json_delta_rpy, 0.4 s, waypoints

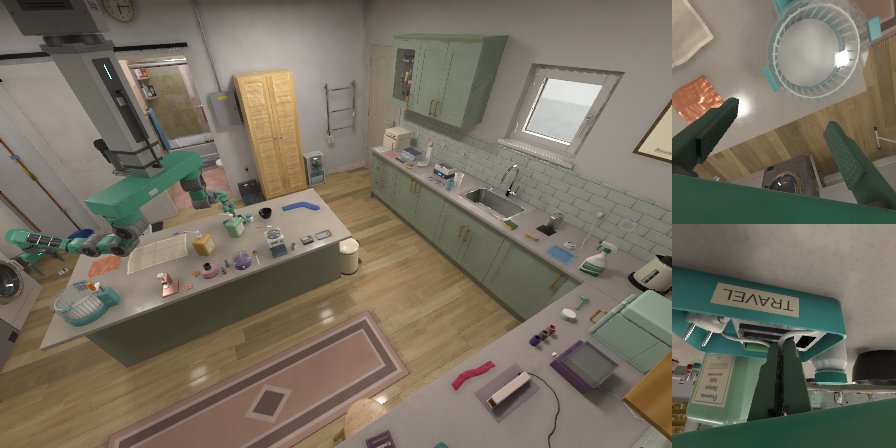R 96 -603 910, -57 30 -77, -20 -95 -22, 3. L 623 395 1216, 0 0 -100, 0 100 0, 104. Base. Camera -1308 943 2287, 22 -75 -63, -97 -25 -4

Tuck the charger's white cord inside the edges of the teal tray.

{"right": {"position": {"x": -0.3, "y": 0.0, "z": 0.0}, "grip": 0.14}, "left": {"position": {"x": 0.3, "y": 0.0, "z": 0.2}}, "base": {"forward": -0.1, "left": -0.1, "turn_left": 0.0}}
